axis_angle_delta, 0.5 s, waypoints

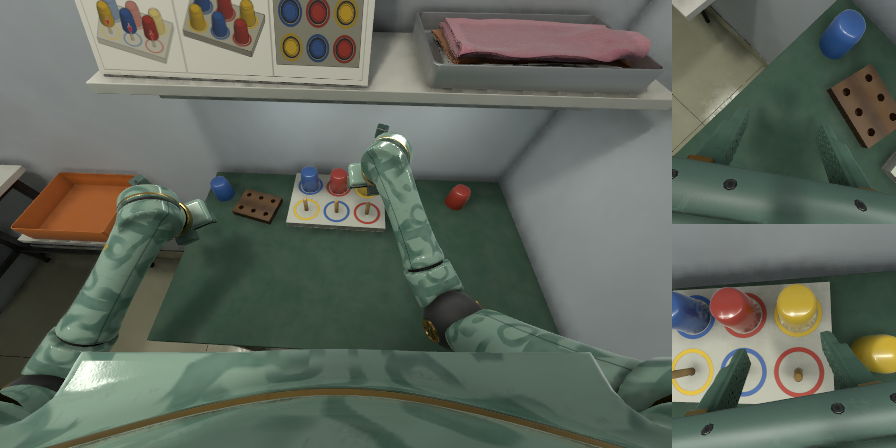R 549 -79 121, 50 5 -86, 11 -99 1, 73. L 418 332 119, 44 24 -87, 49 -87 1, 70. Base. Head 0 58. Camera 120 0 605, 53 0 -85, 0 -100 0

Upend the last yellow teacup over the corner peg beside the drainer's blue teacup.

right position: -2.8 -8.5 -2.0; rotation: -0.09 -0.07 -0.99 2.8
left position: 0.0 0.0 0.0
base: 0.0 0.0 0.0
